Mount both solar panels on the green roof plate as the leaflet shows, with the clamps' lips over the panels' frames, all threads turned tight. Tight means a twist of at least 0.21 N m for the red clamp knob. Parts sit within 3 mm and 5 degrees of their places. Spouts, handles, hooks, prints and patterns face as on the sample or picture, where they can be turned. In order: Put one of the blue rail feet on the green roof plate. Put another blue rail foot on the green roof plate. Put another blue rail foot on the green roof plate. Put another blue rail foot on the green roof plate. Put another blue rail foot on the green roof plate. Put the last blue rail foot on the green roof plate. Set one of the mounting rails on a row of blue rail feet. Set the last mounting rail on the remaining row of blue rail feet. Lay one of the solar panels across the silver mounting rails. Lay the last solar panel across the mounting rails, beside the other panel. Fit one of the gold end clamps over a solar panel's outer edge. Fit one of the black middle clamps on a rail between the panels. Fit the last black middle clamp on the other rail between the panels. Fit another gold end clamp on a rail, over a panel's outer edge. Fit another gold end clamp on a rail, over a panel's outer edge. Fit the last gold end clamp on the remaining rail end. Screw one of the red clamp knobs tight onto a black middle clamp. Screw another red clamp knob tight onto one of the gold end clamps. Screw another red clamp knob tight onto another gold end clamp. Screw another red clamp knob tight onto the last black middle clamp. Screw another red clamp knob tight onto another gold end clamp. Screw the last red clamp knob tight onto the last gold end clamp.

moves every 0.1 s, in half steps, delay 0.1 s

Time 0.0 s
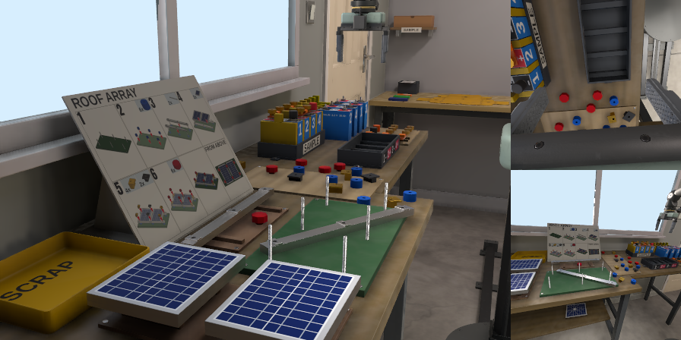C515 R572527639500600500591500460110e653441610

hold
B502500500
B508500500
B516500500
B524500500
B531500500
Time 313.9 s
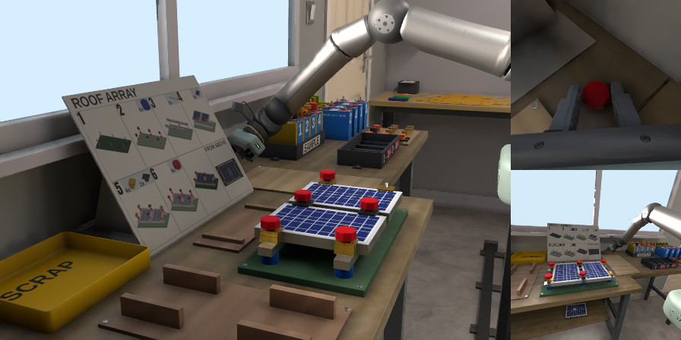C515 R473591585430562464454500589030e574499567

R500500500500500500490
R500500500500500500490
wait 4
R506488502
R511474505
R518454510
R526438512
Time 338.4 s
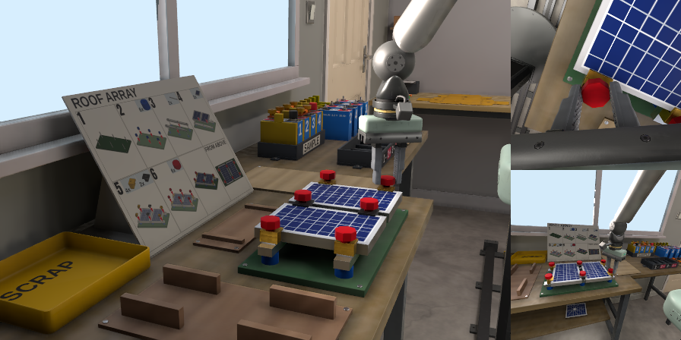C515 R563577511500600500401500511030e617445505

R502502501500620500500
R502502501501620498500
R502502501501618498500
R502502501500618500500
R502502501500620500500
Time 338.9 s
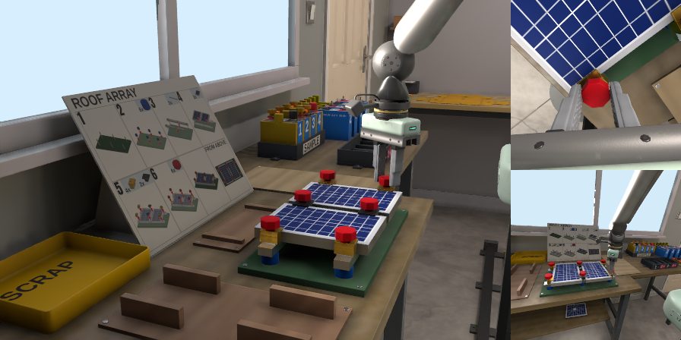C515 R563577511500600500466500594030e619448495

R502502501500612500500
R500502500500570500500
hold
R500502500500504500500
hold
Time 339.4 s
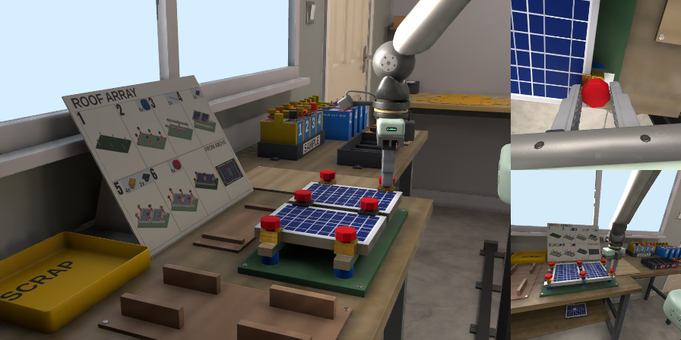C515 R563577511500600500519500598030e620451488

R500502500500500500510
R500502500500500500508
hold
hold
R500498500500492500518
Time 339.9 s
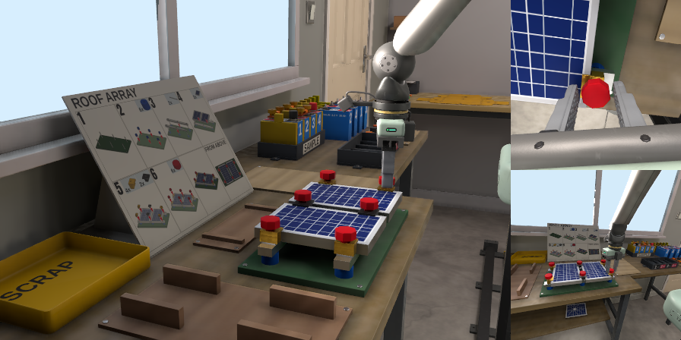C515 R563577511500600500519500598038e619451488

R500500500500450500500
R500500500500406500500
R500500500500386500500
R500500500500382500500
R500500500500382500500
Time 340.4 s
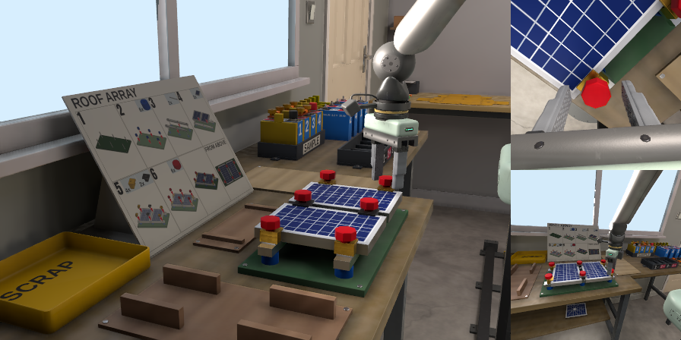C515 R563577511500600500442500581056e618448497

R500498500500382500500
R500500500500382500500
R500500500500382500500
R500500500500382500500
R500500500501382498500
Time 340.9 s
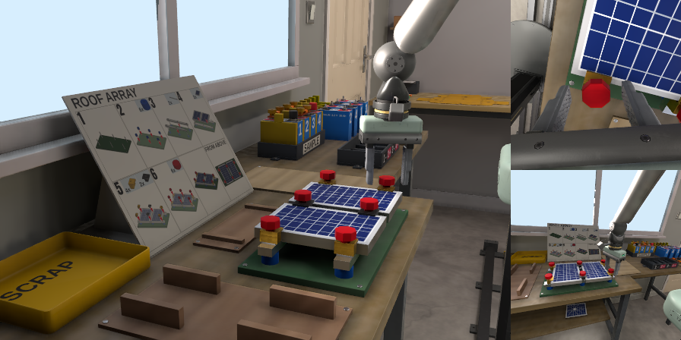C515 R563577511500600500402500482056e617445507

R500500500501382498500
R500500500498382499500
R502500501498382499500
R500500500500382500500
R500500500500382500500
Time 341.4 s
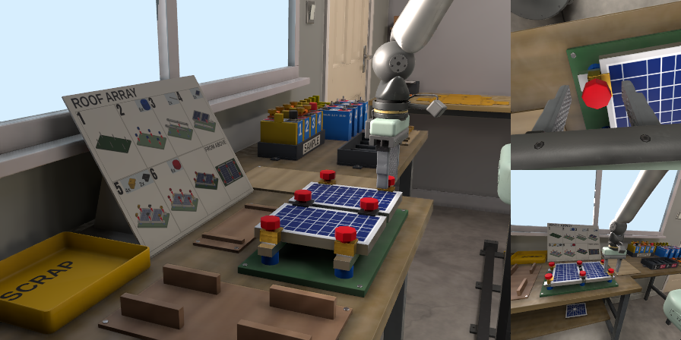C515 R564577511500600500474500404056e615444515

R500500500500384500500
R500500500500384500500
R500500500500382500500
R499500502500382500500
R500500500500382500500
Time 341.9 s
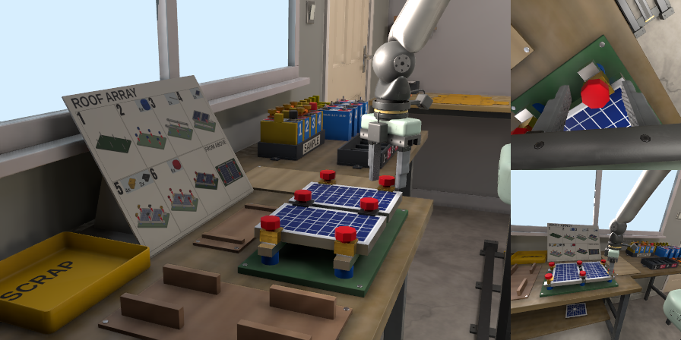C515 R563577511500600500575500434056e614444522

R500500500500382500500e495502536
R500500500500382500500
R500500500500382500500
R501500498500382500500
R500500500500382500500
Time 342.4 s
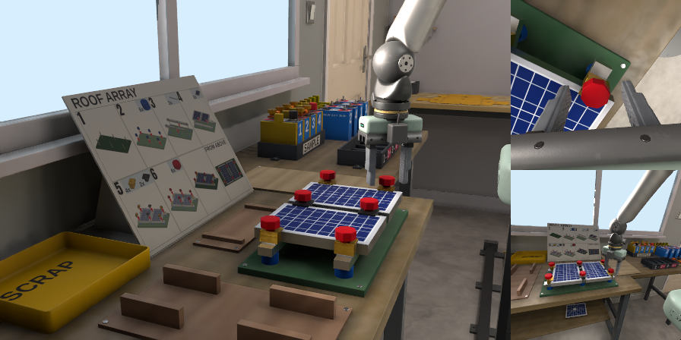C515 R563577511500600500592500539056e612445531

R499500502500382500500
R500500500500382500500
R500500500500392500460
R500500500500432500460
R500500500498476499460
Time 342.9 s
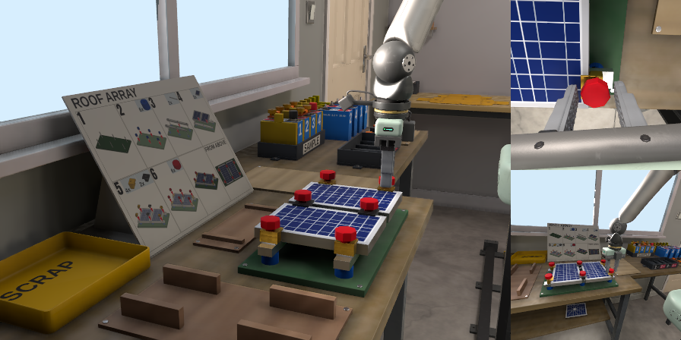C515 R563577511500600500520500598031e611446538

hold
R500500500500510500500
R500500500500550500500
R500500500500594500500
R500500500500616500500
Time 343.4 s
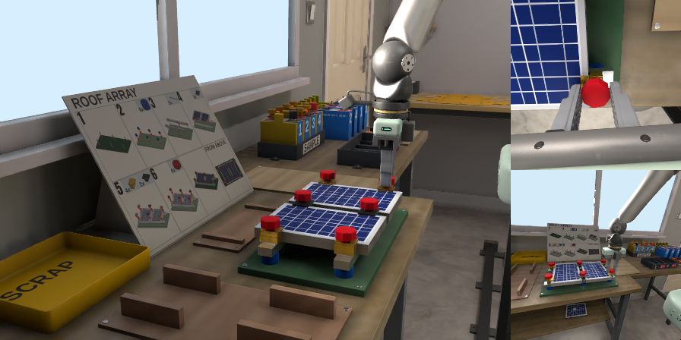C515 R563577511500600500553500585030e611445535

R500500500500620500500
R500500500500618500500
R500500500500618500500
R502500501500618500500
R502502501500618500500
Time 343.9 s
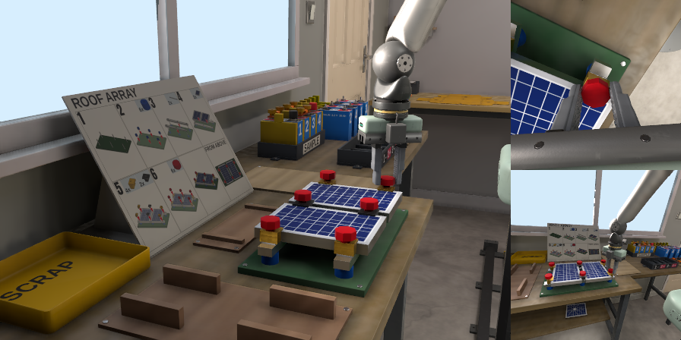C515 R563577511500600500599500489030e613444527

R502502501500618500500
R502502501501618498500
R502502501501618498500
R502500501500618500500
R502500501500618500500e503500478
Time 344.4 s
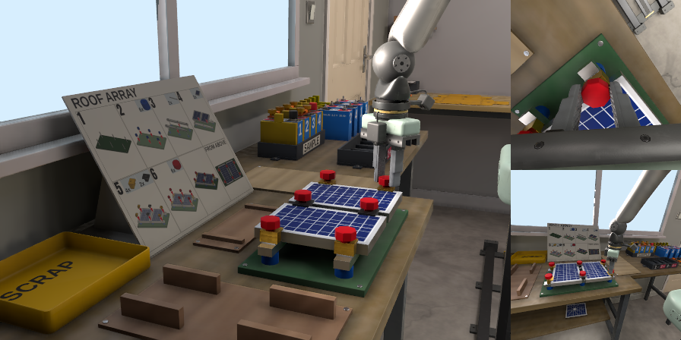C515 R563577511500600500533500406030e615444519

R502500501501618498500
R502502501501618498500
R502502501500618500500
R502500501500618500500
R502500501500618500500
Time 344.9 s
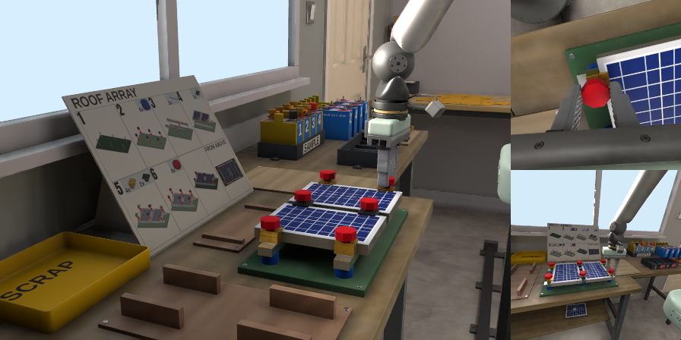C515 R563577511500600500429500429030e616444511

R502500501500618500500
R502502501500618500500
R502502501500618500500
R500502500500618500500
R500502500500618500500e504510468
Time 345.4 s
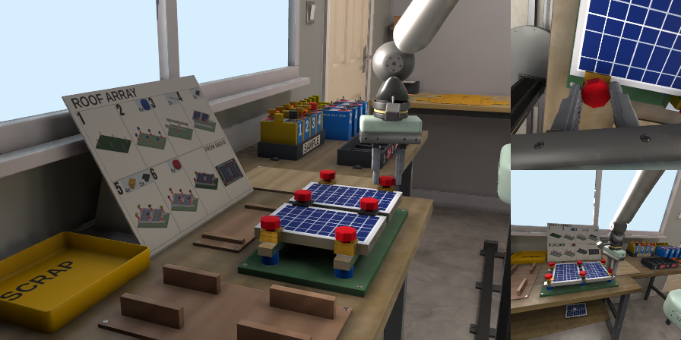C515 R563577511500600500410500543030e617446502

R500502500500618500500
R500502500500618500500
R500502500500618500500
R500502500501618498500
R500502500501610498500
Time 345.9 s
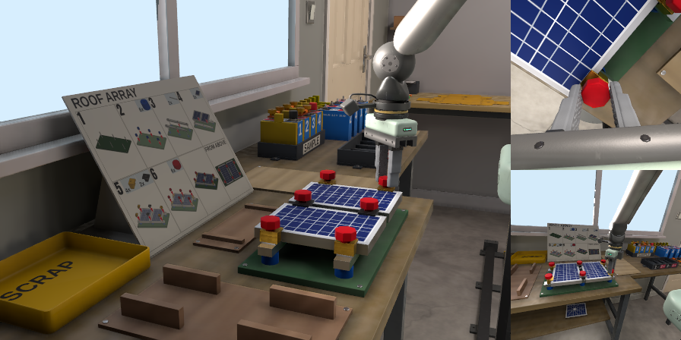C515 R563577511500600500488500599030e619450491

R500502500500570500500
R502502501500528500500
hold
hold
R500500500500500500515
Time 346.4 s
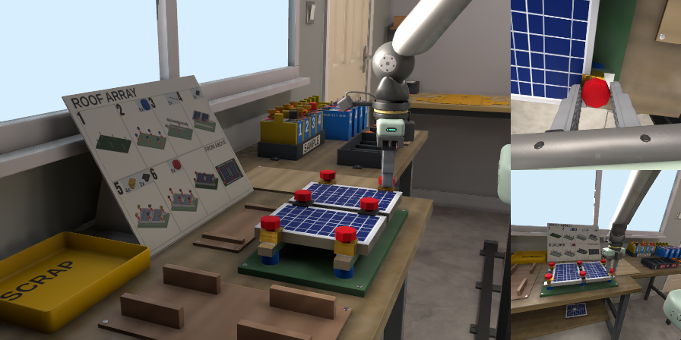C515 R563577511500600500519500598031e619452487

hold
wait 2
R500498500
R500488500
R500472500e523496486
R500448500e539496474
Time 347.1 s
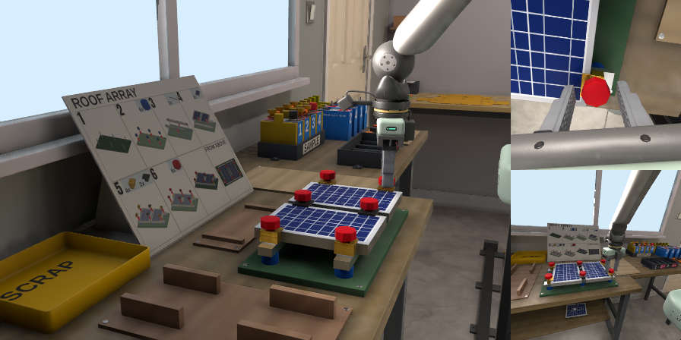C515 R563575511500600500519500598046e622451486

R500428500e552494474
R502418501e554496473
R500422500e549502469
R498440499e533510468
R500462500e519512472
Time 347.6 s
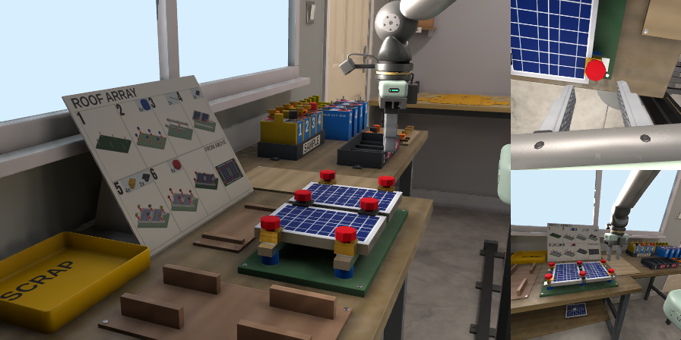C515 R563556511500600500519500598046e635451479

R500482500e508508481
Re500504494
hold
R500500500
hold
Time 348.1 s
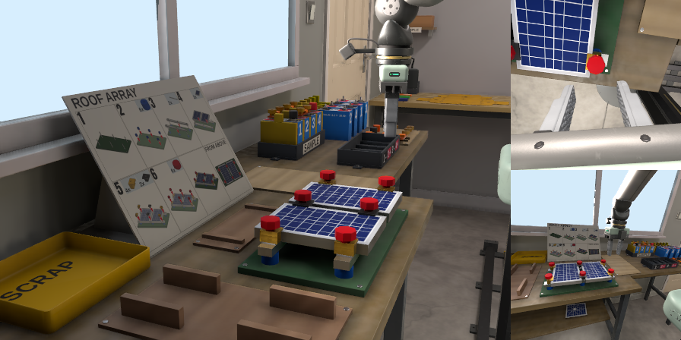C515 R563552511500600500519500598046e636452476

hold
hold
hold
hold
hold
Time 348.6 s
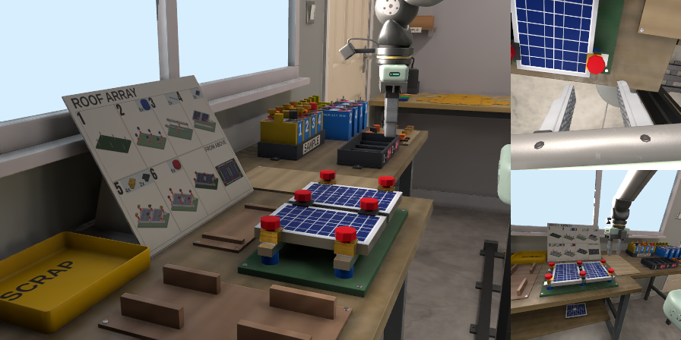C515 R563552511500600500519500598046e636452476

hold
hold
hold
hold
hold
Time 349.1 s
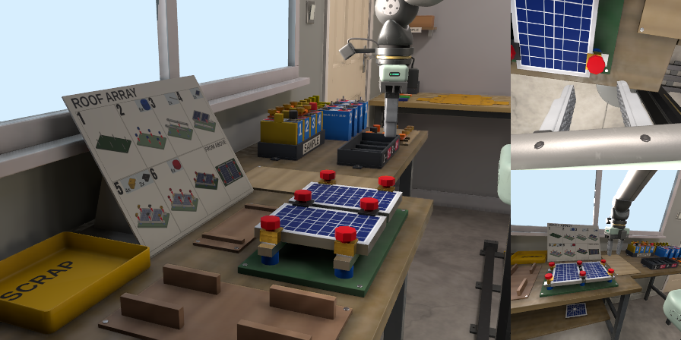C515 R563552511500600500519500598046e636452476

done
